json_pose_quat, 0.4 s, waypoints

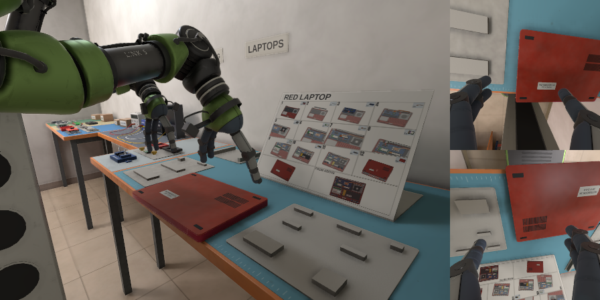R 260 -215 932, 26 16 -95, -8 99 15, 126, tips 0 -74 145, 12 73 146, -12 73 146. L 252 82 930, 1 -13 -99, 4 -99 13, 110, tips 0 65 146, 12 -62 147, -12 -62 147. Base. Camera -71 -600 1089, 62 75 -24, 76 -65 -5
{"right": {"position": [0.260, -0.215, 0.932], "rotation": [0.132, -0.029, 0.988, 0.078], "gripper": 0.126, "thumb": [0.000, -0.074, 0.145], "index": [0.012, 0.073, 0.146], "middle": [-0.012, 0.073, 0.146]}, "left": {"position": [0.252, 0.082, 0.930], "rotation": [0.067, 0.998, 0.021, 0.004], "gripper": 0.110, "thumb": [0.000, 0.065, 0.146], "index": [0.012, -0.062, 0.147], "middle": [-0.012, -0.062, 0.147]}, "base": [0.000, 0.000, 0.000]}

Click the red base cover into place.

{"done": true}
